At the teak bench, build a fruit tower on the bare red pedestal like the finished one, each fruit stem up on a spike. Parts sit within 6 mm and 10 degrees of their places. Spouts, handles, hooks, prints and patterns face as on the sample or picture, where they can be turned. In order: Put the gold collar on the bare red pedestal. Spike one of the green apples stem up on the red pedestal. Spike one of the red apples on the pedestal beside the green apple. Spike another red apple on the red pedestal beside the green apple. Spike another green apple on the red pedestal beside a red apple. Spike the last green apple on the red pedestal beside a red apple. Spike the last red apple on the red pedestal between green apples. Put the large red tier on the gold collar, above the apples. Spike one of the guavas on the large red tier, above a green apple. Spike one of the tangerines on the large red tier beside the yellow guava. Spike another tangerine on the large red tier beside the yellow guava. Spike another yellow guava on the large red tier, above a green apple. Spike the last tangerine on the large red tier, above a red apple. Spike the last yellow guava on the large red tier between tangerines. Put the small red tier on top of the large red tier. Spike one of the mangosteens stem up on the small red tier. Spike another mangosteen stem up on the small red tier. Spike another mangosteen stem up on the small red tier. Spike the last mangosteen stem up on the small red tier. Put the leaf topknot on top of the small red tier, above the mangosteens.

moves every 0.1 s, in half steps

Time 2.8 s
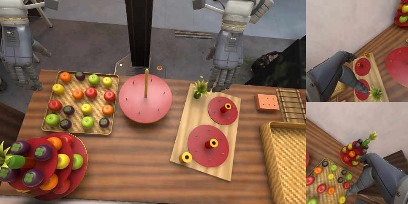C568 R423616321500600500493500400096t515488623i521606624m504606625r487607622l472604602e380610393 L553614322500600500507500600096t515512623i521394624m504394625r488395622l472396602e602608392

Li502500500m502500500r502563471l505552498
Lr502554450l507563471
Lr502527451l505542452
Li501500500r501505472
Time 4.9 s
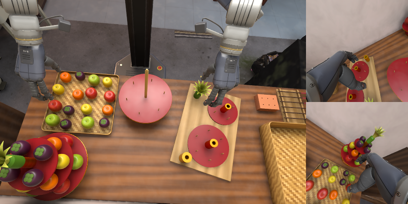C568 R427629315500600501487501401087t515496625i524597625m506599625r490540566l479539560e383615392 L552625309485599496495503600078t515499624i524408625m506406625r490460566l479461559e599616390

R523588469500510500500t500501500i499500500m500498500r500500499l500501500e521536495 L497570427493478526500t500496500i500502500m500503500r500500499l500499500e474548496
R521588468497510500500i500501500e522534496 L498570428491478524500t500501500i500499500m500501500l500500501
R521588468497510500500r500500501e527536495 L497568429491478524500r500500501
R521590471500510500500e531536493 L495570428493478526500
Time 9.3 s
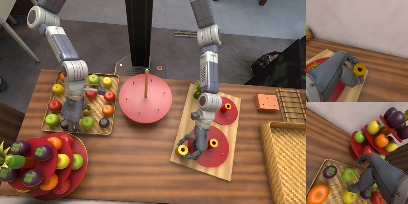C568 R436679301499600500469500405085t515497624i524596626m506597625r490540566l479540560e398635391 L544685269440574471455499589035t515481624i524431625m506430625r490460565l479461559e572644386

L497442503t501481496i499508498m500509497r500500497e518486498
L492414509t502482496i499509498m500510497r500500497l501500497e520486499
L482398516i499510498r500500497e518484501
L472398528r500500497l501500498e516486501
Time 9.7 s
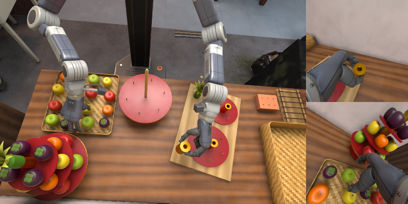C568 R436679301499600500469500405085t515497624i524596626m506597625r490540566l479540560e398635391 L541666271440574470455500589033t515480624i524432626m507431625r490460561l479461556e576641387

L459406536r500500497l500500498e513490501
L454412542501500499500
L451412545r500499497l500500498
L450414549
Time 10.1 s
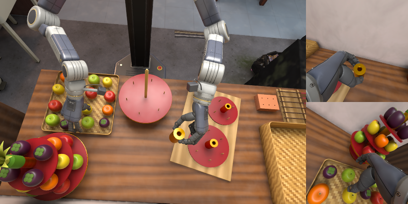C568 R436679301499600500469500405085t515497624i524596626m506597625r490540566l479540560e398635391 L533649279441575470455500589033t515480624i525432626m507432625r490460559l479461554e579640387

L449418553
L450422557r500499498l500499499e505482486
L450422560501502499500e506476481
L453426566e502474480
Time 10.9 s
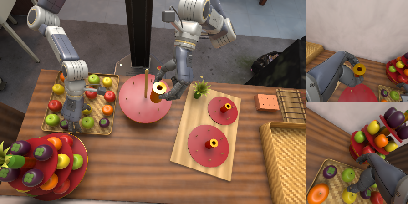C568 R436679301499600500469500405085t515497624i524596626m506597625r490540566l479540560e398635391 L512615309442576470455500589033t515480624i524432625m506432625r490458556l478459551e579630380

L461438581e489462468
L464446581e484464470
L467458575e483466471
L476480556501502499500
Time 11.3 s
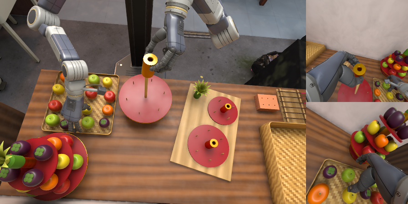C568 R436679301499600500469500405085t515497624i524596626m506597625r490540566l479540560e398635391 L505605326442576470455501589033t515480624i524432625m506432625r490458556l478459551e577623373

L486498536
L492502520
hold
hold
hold
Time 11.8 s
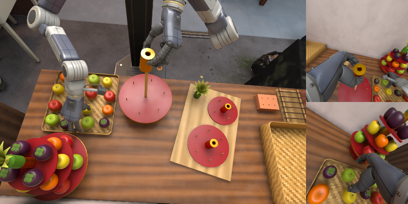C568 R436679301499600500469500405085t515497624i524596626m506597625r490540566l479540560e398635391 L504605329443577471455500589033t515480624i524432625m506432625r490458556l478459551e575622372

L499506501504500496500e503490497
L497514500510500492500e507482495
L500526500e516490506
L501536501e518510516
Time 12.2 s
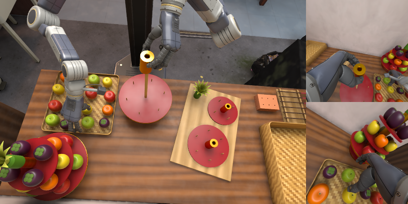C568 R436679301499600500469500405085t515497624i524596626m506597625r490540566l479540560e398635391 L504609329445580474455498589033t515480624i524432625m506432625r490458556l478459551e577620372

L500540503
L500542503
L500556503
L500574503e510552542
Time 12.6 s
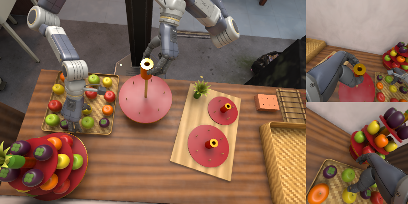C568 R436679301499600500469500405085t515497624i524596626m506597625r490540566l479540560e398635391 L504620329445580474455498589033t515480624i524432625m506432625r490458556l478459551e579628378

L499594501e506570559
L500610503t503482496r500499500l500499500
L500616503
L500614503e497564581
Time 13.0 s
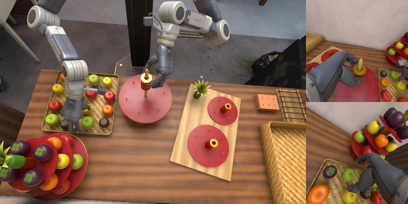C568 R436679301499600500469500405085t515497624i524596626m506597625r490540566l479540560e398635391 L504643329445580475455498589033t516480624i524432625m506432625r490457556l478458551e580644394

L497600503e497546568
L499582501e493534556
L500562503e492524541
L500548503e496516529
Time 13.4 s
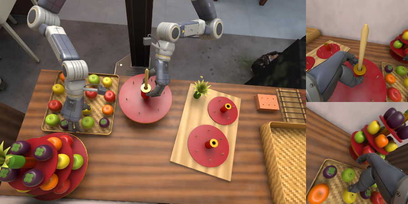C568 R436679301499600500469500405085t515497624i524596626m506597625r490540566l479540560e398635391 L504662329445580474455498589033t516480624i524432625m506432625r490457556l478458551e579653407

L500534503
L500522503
L500512503
hold
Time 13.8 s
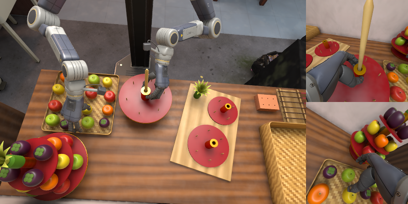C568 R436679301499600500469500405085t515497624i524596626m506597625r490540566l479540560e398635391 L504667329445579474455498589033t516480624i524432625m506432625r490457556l478458551e579655411

L499500501
hold
R500504500t500505500i500497500m500496500 Lt501486498i499507499m500506499
R500526500t500512500i500489500m500488500 Lt500495500i500502500m500502500
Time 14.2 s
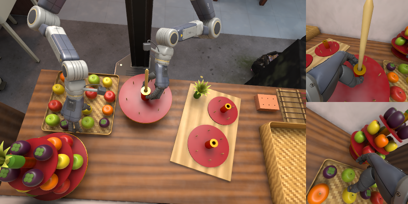C568 R436679301499600500469500405083t515498624i524596626m506596625r490540566l479540560e398635391 L504667329445580474455498589033t516480624i524432625m506432625r490457556l478458551e579655411

R500550500500502497500t500512500m500488500 L500494503t500501500i500499500m500499500
R500554500t500512500i500490500m500488500 L507472507t500502500i500498500m500498500
R501544501t500511500i500489500m500488500 L517446508t501503500i500497500m500497500
R500526503t500511500i500489500m500488500 L534432501t501504500i500496500m500496500e526472478
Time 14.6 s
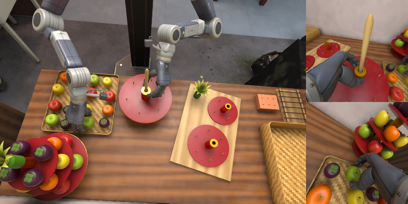C568 R436690301501600500468501405054t515513624i524582626m506581625r490540566l479540560e401639393 L505661329445580474455498589038t516483625i524430625m507430625r490457556l478458551e580653409

R500510503t500510500i500489500m500489500 L551434492t500511500i500486500m500486500r500500503l501502502e536466481
R500502503t500503499i500499499m500498499 L571458470t499513500i499483500m500483500r500501504l500501503e538470500
Rt501514498i499495499m500495498r500500498l500500498 L583486448499500501500t499509500m500486500r500502507l501502505e536478514
Rt501525495i499491498m500490496r500500497 L586504438l500501503e532482518
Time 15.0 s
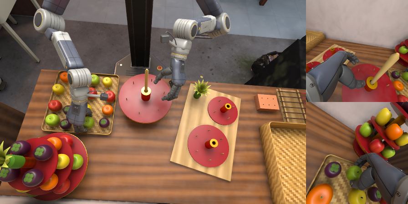C568 R436691301501600500468500405048t515515624i524578625m506577625r490540566l479540560e401640393 L520652323445579474455498589066t515495625i524413626m507413625r490458560l478460554e588647408

R499496501t502527494i499488498m500488496l501500497 L588514437497500500500i500498500r500500503l500500502e528482514
R500472503t501528494i499485498m500485496r500500497 L586518435i500499500m500499500r500500502l500500502e524480506
R503444503m500484496r500500497l501501497 L585520437497498503500r500500502e520480499
R520420499499498501500e495466473 L585520437r500501503e517478494
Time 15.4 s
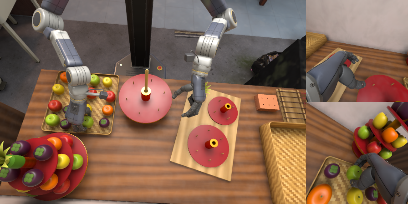C568 R436686301501600500468500405045t515516624i524576626m506576625r490540562l479540556e400638392 L539656308444578473455498589069t515496625i524411626m507411625r490459564l478460557e593643410

R542412495500496500500t502528493r500500497l500500498e508458461 L584520438497500500500r500500502l501500501e513476485
R566420490500496500500i498487497l500500498e528460452 L584520438497500500500r500500501l501500501e510476477
R584436488500496500500r500501497l500500498e544464448 L585524437e507476471
R593446487500496500500e556464448 L583526435l500500501e503476464
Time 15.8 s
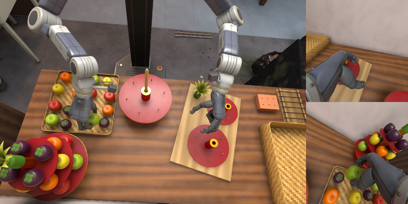C568 R450669298500600500471500404045t515516624i524576625m506576625r490540559l479540554e405630382 L557661293443578473455499589070t515496625i524411626m507411625r490459566l479460559e596637406

R594452489500496500500r500501498l500501498e563464452 L581526438497500500500e497476459
R597454491500496500500e569466457 L577528443l500501501
R597456494500496500500e573464461 L567532450499498501500
R596458498500496500500r499501499l500501499e574462467 L544530467
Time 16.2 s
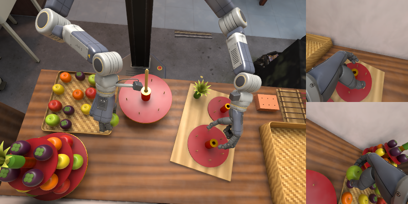C568 R472659295500600500474500404045t515516624i524576625m506576625r490541557l478541552e419622373 L575668279442577472455499589070t515496625i524411626m507411625r490459566l478461560e594632397

R596458504499496499500 L522526482
R595456511499496499500 L507514493499500499500
R594456518500496500500r500501499 L499504501
R593458528500494500500
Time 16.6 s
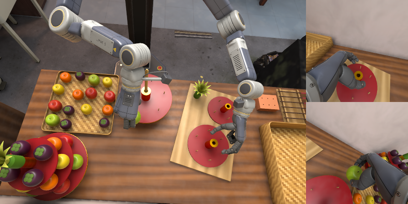C568 R493650297500600500477500403045t515516624i524576625m506576625r490542556l478542551e436614368 L578672276442576471455500589070t515496625i524411626m507411625r490459566l478461560e592632394

R588458540e568468494
R580460554499496499500e554474498
R572464569499496499500e544484502
R560474582500496500500e534492504
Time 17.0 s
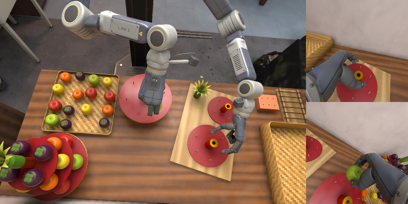C568 R512642308500600500480500402045t515516624i524576625m506576625r490543556l478542551e448609367 L578672276442577471455500589070t515496625i524411626m507411625r490459566l478461560e592633394

R551488590500496500500
R541516592500496500500
R531542585500496500500
R517566564500496500500
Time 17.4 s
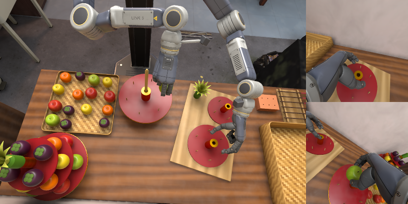C568 R522645327500600499483499402045t515516624i524576625m506576625r490543556l478542551e452614369 L578672277442577471455500589070t515496625i524411626m507411625r490459566l478461560e592633394

R509580543503496500500
R502570521503496500500e495534512
R500550508e495518506
R497526503
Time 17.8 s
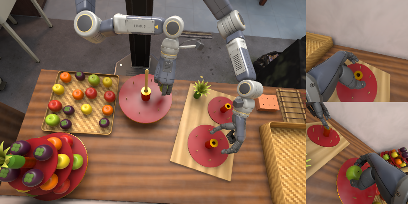C568 R524660332500600500485500401045t515516624i524576625m506576625r490543556l478542551e451622372 L578672276442577471455500589070t515496625i524411626m507411625r490459566l478461560e592633394

hold
hold
hold
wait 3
R497498503 L496496502
